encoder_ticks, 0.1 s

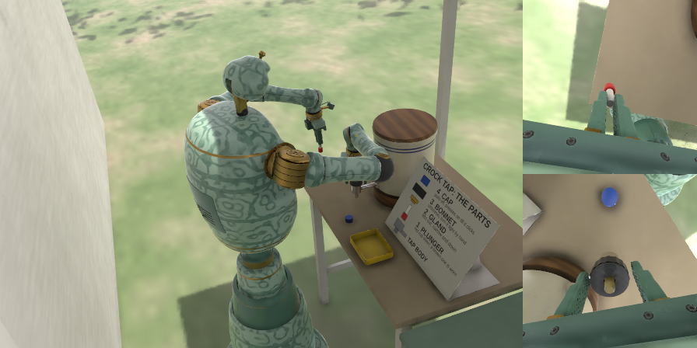R joints 74 19 -89 87 -140 101 -6, 459 -59 122, -1 0 -100, -68 73 1, 61. L joints 80 42 -88 94 105 -95 64, 503 212 173, 9 -3 -100, -31 -95 0, 11. Torso joints 417. Base. Camera -660 -1300 1341, 41 72 -56, 82 -56 -13
2887,2263,1041,3035,459,3199,1980,61,2960,2526,1050,3123,3243,964,2776,11,417,0,0,2048

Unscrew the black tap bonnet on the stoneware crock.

2888,2264,1039,3036,461,3197,1976,37,2960,2526,1050,3123,3243,964,2776,0,417,0,0,2048
